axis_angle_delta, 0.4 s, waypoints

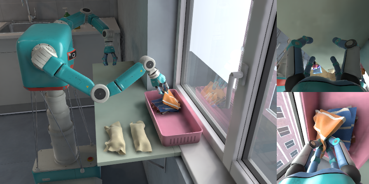R 658 -274 102, 50 3 -87, -65 67 -36, 4, tips 0 -5 125, 13 0 125, 0 12 126, -6 0 128. L 371 246 89, -1 -35 -94, 85 49 -19, 69, tips 0 41 123, 42 0 123, 0 -41 123, -41 0 123. Base. Camera 336 -1493 768, 12 88 -47, 99 -14 -1

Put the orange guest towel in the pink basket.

right position: -1.7 0.0 -1.3; rotation: 0.04 0.71 0.70 2.0; gripper: 0.0; thumb: 0.0 1.7 -1.0; index: -2.5 0.0 -1.5; middle: 0.0 -2.6 -1.6; ring: 2.7 0.0 -1.6
left position: 0.0 0.0 0.0; rotation: -0.15 -0.09 -0.98 0.4; gripper: 7.0; thumb: 0.0 0.0 0.0; index: 0.0 0.0 0.0; middle: 0.0 0.0 0.0; ring: 0.0 0.0 0.0
base: 0.1 0.0 -0.1
